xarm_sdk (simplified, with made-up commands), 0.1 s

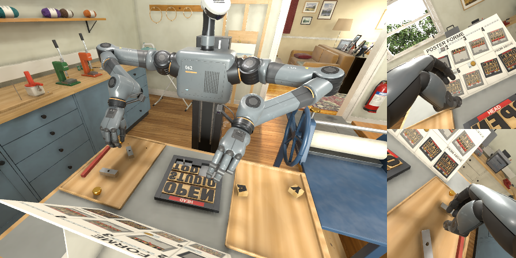R 505 -232 112, 0 0 -100, 100 9 0, 18, tips 17 30 123, 25 64 125, 6 64 125, -13 40 67. L 602 166 176, 37 -27 -89, -92 0 -39, 41, tips 17 -18 124, 26 -76 125, 6 -76 124, -13 -40 66. Base. Camera 945 201 538, -80 -23 -55, -29 96 2
right.set_servo_cartesian([505.3, -232.0, 112.3, -179.9, 0.1, 95.0])
right.set_gripper_position(157)
right.move_thumb(17.0, 29.9, 123.3)
right.move_index(25.1, 64.1, 124.6)
right.move_middle(5.6, 64.2, 124.9)
right.move_ring(-13.1, 40.4, 67.1)
left.set_servo_cartesian([601.6, 166.2, 176.3, -156.6, -14.2, -96.0])
left.set_gripper_position(365)
left.move_thumb(17.0, -17.9, 123.5)
left.move_index(26.1, -75.6, 124.7)
left.move_middle(5.6, -75.6, 124.5)
left.move_ring(-13.1, -40.0, 66.2)
base.move(0.0, 0.0, 0.0)

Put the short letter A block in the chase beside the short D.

right.set_servo_cartesian([505.3, -232.1, 112.6, -179.9, 0.2, 95.0])
right.move_thumb(16.9, 29.5, 123.1)
right.move_index(25.0, 63.9, 124.9)
right.move_middle(5.6, 63.8, 124.3)
right.move_ring(-13.0, 40.2, 66.6)
left.set_servo_cartesian([575.2, 215.4, 143.3, -166.4, -9.8, -82.8])
left.set_gripper_position(361)
left.move_thumb(17.1, -18.7, 123.5)
left.move_index(26.0, -75.6, 124.7)
left.move_ring(-13.3, -40.0, 66.3)
